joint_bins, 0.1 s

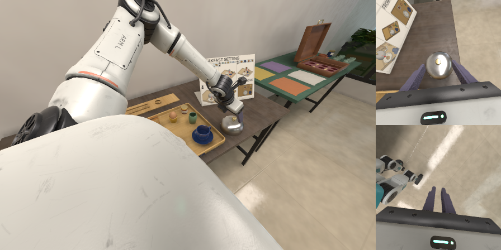R joints 79 96 -70 132 -83 97 10, 289 -391 1009, 0 0 -100, 44 -90 0, 18. L joints -57 135 27 102 -114 30 72, 595 330 933, 57 1 -82, 1 -100 0, 88. Torso joints 397. Base. Head 54 46. Camera 117 66 1367, 41 57 -72, 81 -58 0

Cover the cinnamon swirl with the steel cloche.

128 128 128 128 128 128 128 36 128 128 128 128 128 128 128 176 128 128 128 128 128 128
